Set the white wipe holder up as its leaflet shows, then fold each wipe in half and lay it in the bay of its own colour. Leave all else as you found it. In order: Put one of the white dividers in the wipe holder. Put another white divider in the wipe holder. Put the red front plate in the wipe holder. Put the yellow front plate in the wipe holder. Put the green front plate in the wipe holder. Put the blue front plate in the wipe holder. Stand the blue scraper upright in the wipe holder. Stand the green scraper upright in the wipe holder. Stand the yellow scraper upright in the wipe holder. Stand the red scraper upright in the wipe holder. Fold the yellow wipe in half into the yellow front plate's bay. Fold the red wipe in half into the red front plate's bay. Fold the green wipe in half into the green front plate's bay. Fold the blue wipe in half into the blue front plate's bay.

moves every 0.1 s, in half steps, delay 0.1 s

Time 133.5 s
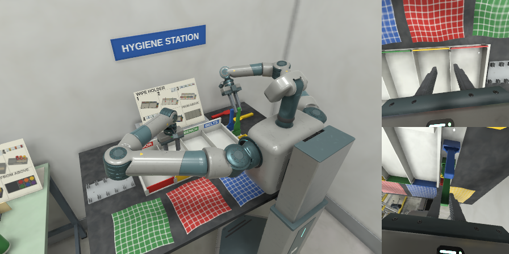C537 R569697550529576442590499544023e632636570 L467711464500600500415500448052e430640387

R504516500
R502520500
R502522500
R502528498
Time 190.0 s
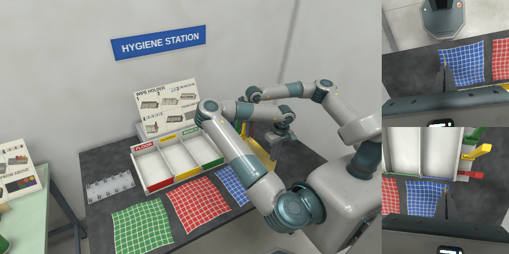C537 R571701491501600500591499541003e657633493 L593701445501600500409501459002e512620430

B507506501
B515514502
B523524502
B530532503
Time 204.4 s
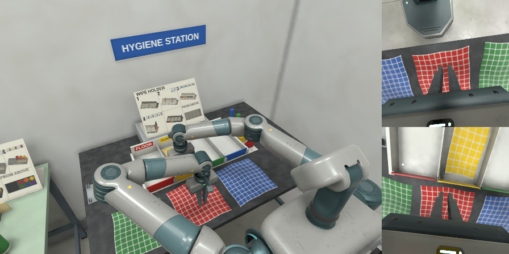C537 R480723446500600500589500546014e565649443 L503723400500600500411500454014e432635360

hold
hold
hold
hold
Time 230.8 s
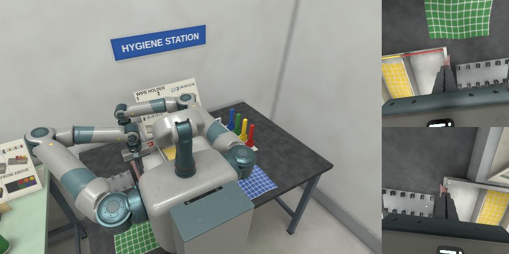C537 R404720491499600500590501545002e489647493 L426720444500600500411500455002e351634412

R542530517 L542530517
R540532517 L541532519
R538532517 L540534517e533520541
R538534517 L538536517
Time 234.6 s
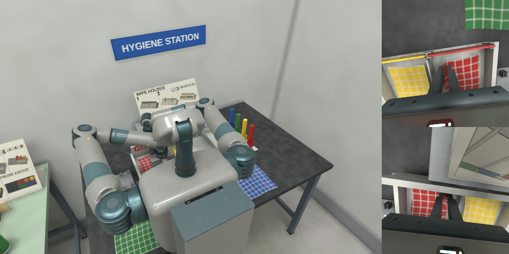C537 R430743504500600500590500545015e514659504 L454743458500600500410500456014e375651438

R504468500 L504468500e500476498
R504454500 L504456500e498468496
R502440498 L502442498e500458494
R502428498 L502430498
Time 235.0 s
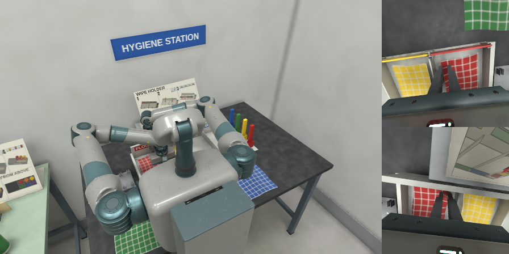C537 R431739504500600500590500545015e515657504 L454739458500600500410500456014e376647438

R502426496 L502426498
R502428498 L502426498
R500438498 L500440498
R500458498 L500458498
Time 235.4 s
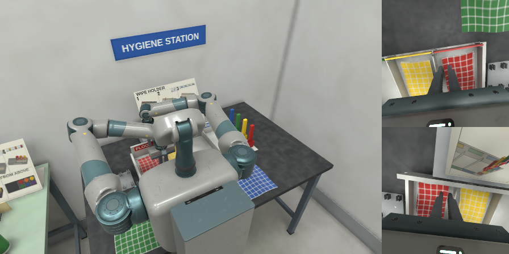C537 R431728504500600500590500545015e516650504 L454728458500600500410500456014e375639436

R500476498 L500478498
hold
hold
hold
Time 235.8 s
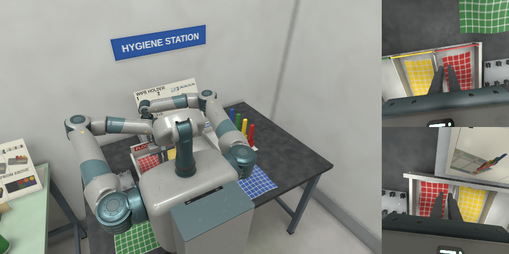C537 R431723504500600500590500545015e516648504 L454723458500600500410500456014e375636436

hold
hold
L500498496
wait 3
B499500500
B492502499
B479506498
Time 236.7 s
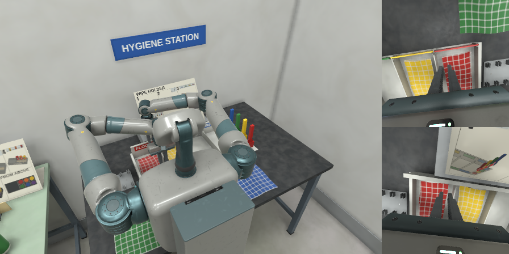C537 R431723504500600500590500545015e516647504 L454722458500600500410500456014e375636435

B465510497
B453513496
B446516495
B443517494
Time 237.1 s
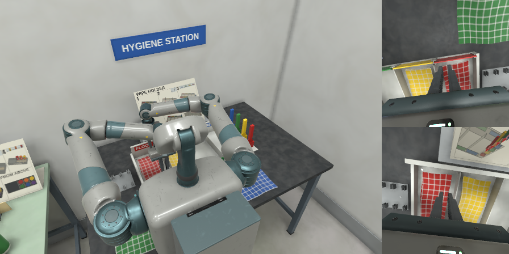C537 R435723491500600499590500544015e520647491 L457722445500600500410500457014e378636423

B446516494
B453513495
B464510497
B477506498
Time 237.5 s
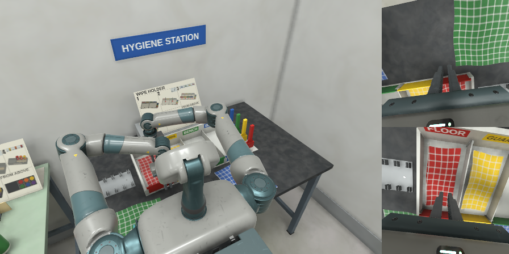C537 R441722468500600500591500542015e526648467 L463722421500600500409500458014e383636402

B490504499
B494507499
B489516497
B479526494
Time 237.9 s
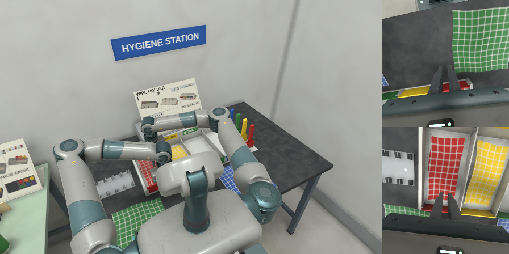C537 R442723463500600499591500542015e526648459 L464723416500600500409500459014e383636395

B471536493
B465543492
R498496494502500500500 B462548491
B460550491
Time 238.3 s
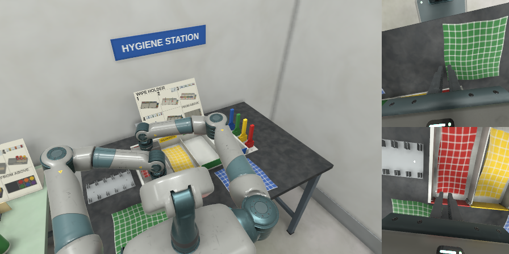C537 R437722447500600500592500540015e521647443 L457722399500600500408500460014e377636381

B460550491
B462548491
B466543491
B471536493
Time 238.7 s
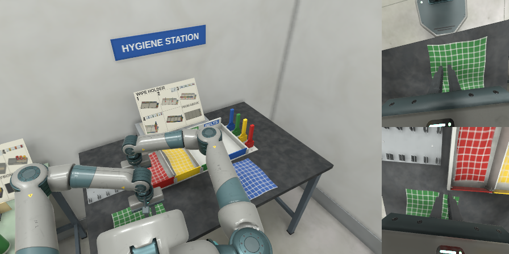C537 R427723425500600500593500538015e512647419 L447722377500600500407500463014e366636361

B477528495
B485519497
B494509498
hold
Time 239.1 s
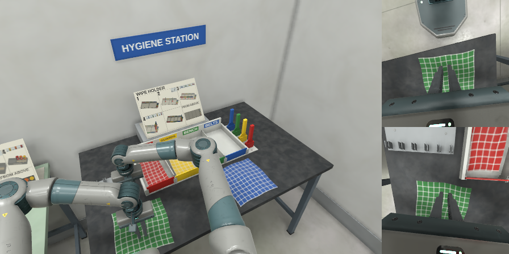C537 R422722411500600500593500536015e506648404 L440722363500600500407500464014e360636349

hold
hold
hold
hold
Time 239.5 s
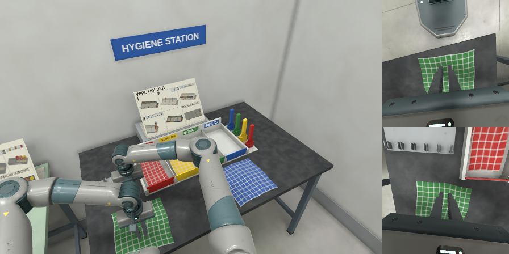C537 R422723412500600500593500536015e506648404 L441723364500600500406500465014e359636349

hold
hold
hold
hold
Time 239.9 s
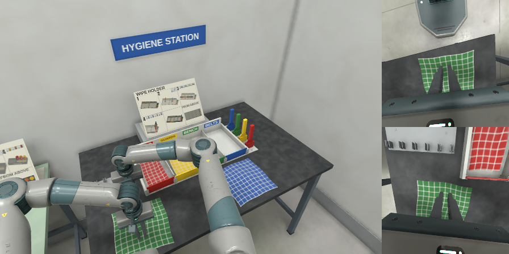C537 R422723412500600500593500536015e506647404 L440722363500600500406500465014e359636349

hold
R500500498 L500500498
R500506498500500500511 L500504498500500500507
R500522498 L500514498
R500538498500500500512 L500526498500500500509
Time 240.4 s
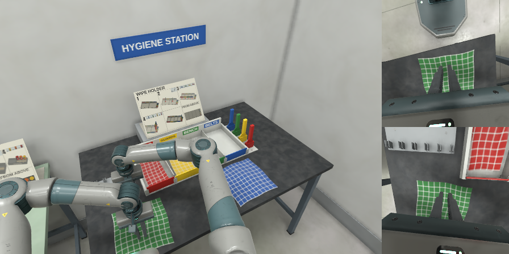C537 R422723412500600500593500536025e506648404 L440723364500600500406500465021e359636349

R500554498 L500540498
R500564498500500500509 L500548498500500500510
R498564498 L498556498
R500560498 L498556498500500500507
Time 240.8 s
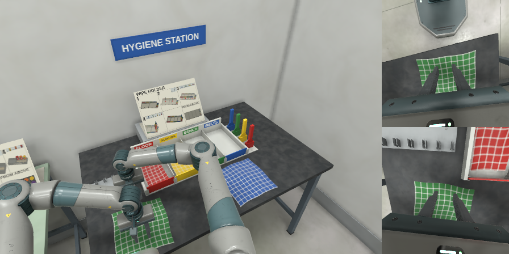C537 R422730412500600500593500536046e506652404 L440728364500600500406500465040e360640350

R500542498502502500500 L498554496
R500526498 L498544498
L500532496
L500518498
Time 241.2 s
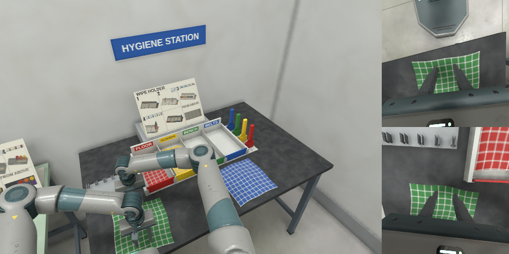C537 R421739412500600500594500535046e505657404 L440737363500600499406500465047e360647351

R500500498
hold
hold
hold
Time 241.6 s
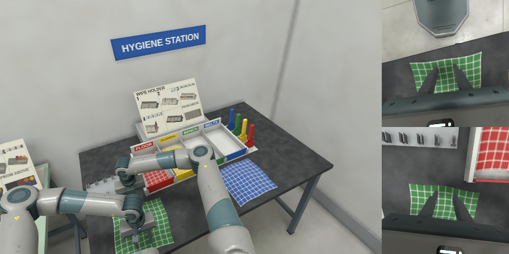C537 R421739412500600500594500535046e505657404 L440739363500600500406500465047e360648351

L500500498
R502502498 L500502498
R502508498 L500508498
R502516498 L500516498
R500524498 L500524498
R500530498 L500530498502500498500
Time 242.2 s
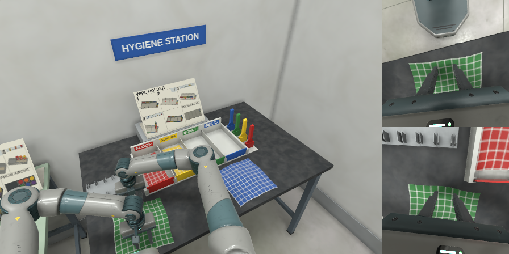C537 R422741412500600500594500535046e505658404 L440741363500600500406500465047e360649351

R500530498 L500528498
R500524498500498502500 L500524498e498514500
R500518498 L500518498
R502512498 L502514498
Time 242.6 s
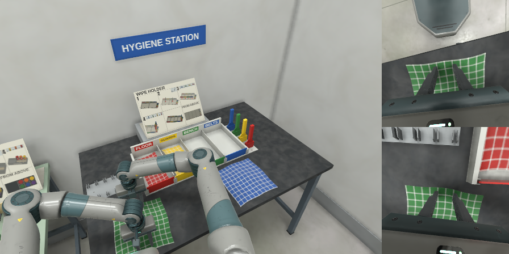C537 R421746412500600500593500536046e505661404 L440746363501600500406501465047e359653351

R502508498500500500500
hold
R500502498500500500503
R502502498500500500503 L500504498500500500500
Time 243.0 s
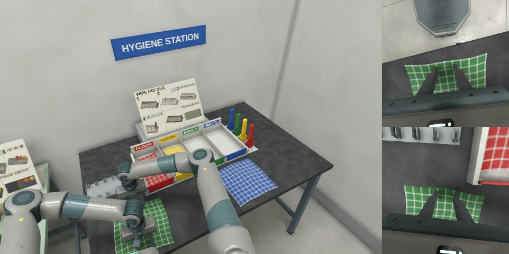C537 R421747412500600500593500536047e505662404 L440747363500600501406501465047e360653351

R502502498500500500497
hold
hold
hold
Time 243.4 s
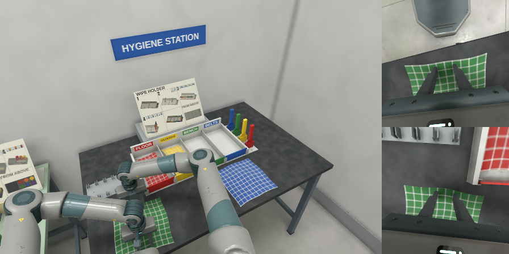C537 R422747412500600500593500536046e505662404 L440747363500600500406500465047e360653351

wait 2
R500502498498500500497 L502502498500500500496
hold
L502502500500500500497
hold
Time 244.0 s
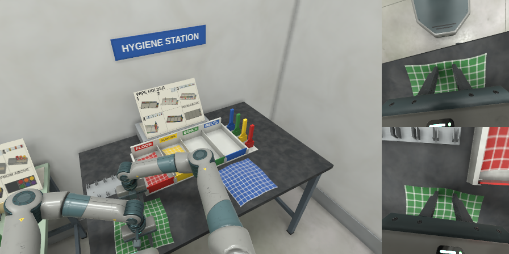C537 R422747412500600500593500536044e505662404 L440747363500600500406500465041e360653351

R500502498500500500497
R500502498500500500496
R500502498500500500496 L500502498502500500496
hold
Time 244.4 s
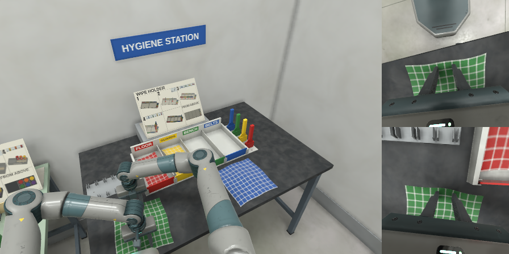C537 R422747412500600500593500536037e505662404 L440747364500600500406500465037e360653351

L500502498502500500497
hold
hold
R500502498500500500494 L500502498500500500496
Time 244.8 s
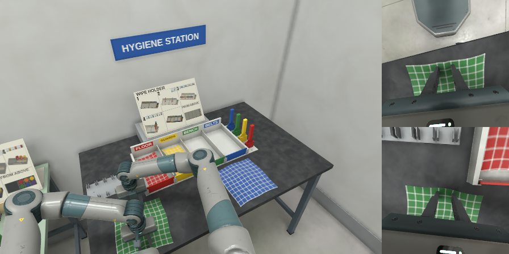C537 R422747412500600500593500536037e505662404 L440747363500600501406500465035e360653351

hold
hold
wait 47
R500502498500500500494 L502502498500500500494
hold
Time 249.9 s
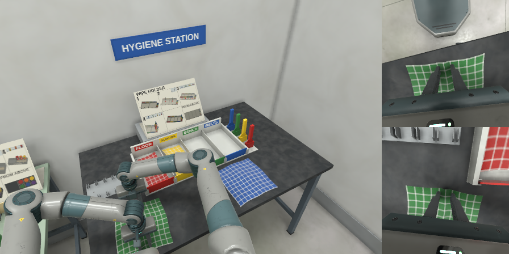C537 R421747412500600500593500536032e504662404 L440747363500600500406500465031e360653351

hold
R500502498500500500497 L500502498500500498497
hold
hold
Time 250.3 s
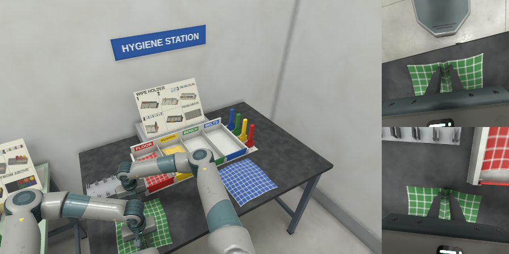C537 R421747412500600500593500536023e504662404 L440747364500600500407500464023e360653351

hold
R502502498500500500496 L502502498500500500496
hold
R502502498500500500494 L502502498500502500494
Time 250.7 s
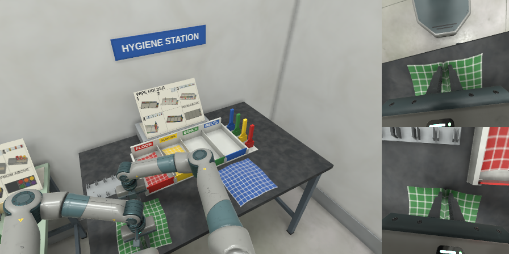C537 R421747412500600500593500536019e504662404 L440747363501600500407501464019e360653351

hold
R500502498500500500495 L502502498502500500495
hold
R500502498500500500497 L502502498500500500497
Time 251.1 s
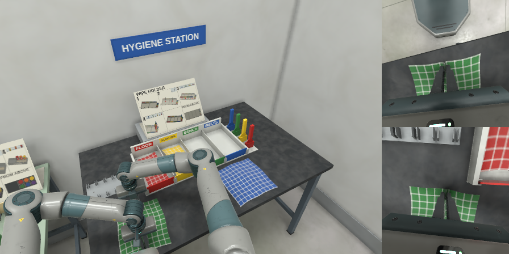C537 R421747412500600500593500536007e504662404 L440747363500600500406500465007e360653351

hold
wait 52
R502500498 L500500498
R502496498 L500496498
R502484498 L500484498
